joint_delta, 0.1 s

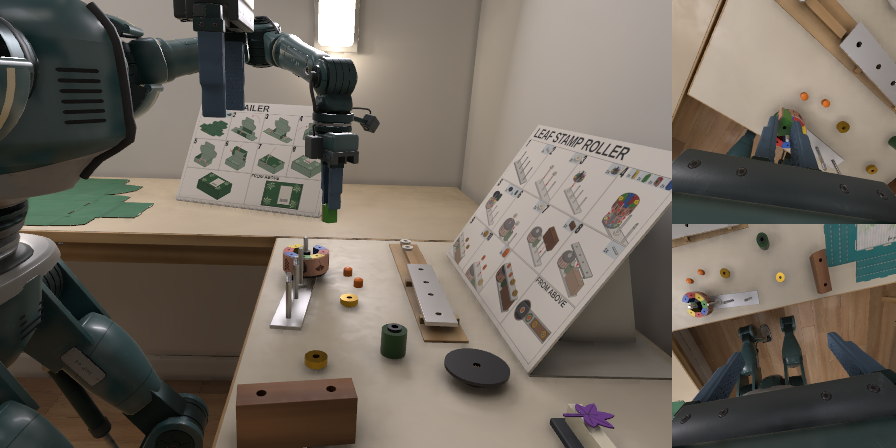R joints 125 46 -91 122 -57 97 -102, 317 -153 305, 0 0 -100, 0 -100 0, 110. L joints 107 39 -111 106 -80 76 -94, 442 153 128, 1 0 -100, 37 -93 1, 17. Torso joints 339. Base. Camera 410 -676 328, 5 96 -28, 100 -4 3

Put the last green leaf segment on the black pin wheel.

R499500499501499499500500 L485520498566468487361497 B500500500
